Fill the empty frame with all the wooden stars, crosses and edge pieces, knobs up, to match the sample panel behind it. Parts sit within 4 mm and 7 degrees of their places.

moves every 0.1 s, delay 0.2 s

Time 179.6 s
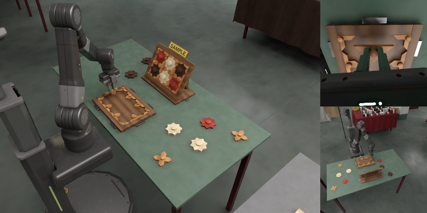C541 R424746565500600500572500569016e402611518

R500503499500500500500
R500500499
hold
hold
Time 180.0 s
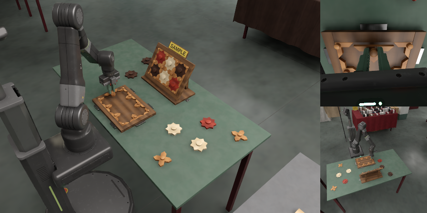C541 R424749566500600500572500569016e402612521

hold
R500499498
R501499498
hold
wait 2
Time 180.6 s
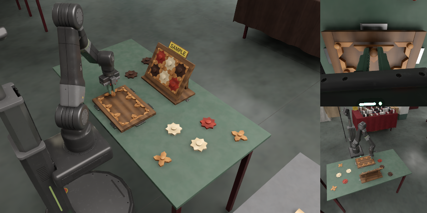C541 R424749565500600500572500569016e402612521

R499501500
R498503500
R499505500
R500506500
R499506500
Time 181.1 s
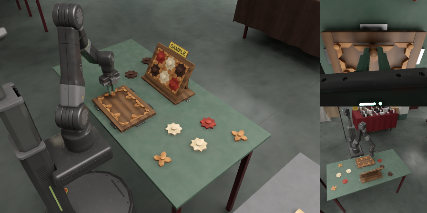C541 R424750566500600500572500569016e402613522

R499505500
R499504500
R499503500500500500512
hold
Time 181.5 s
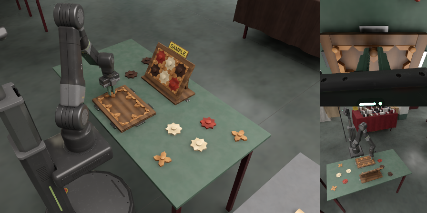C541 R423753566500600500572500569016e402614525

hold
hold
R500500500
hold
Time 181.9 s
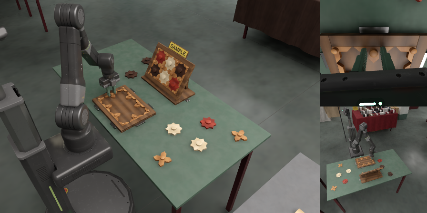C541 R423753566500600500572500569028e402614525

hold
hold
R501487501
R504476507500501500522
R511476521
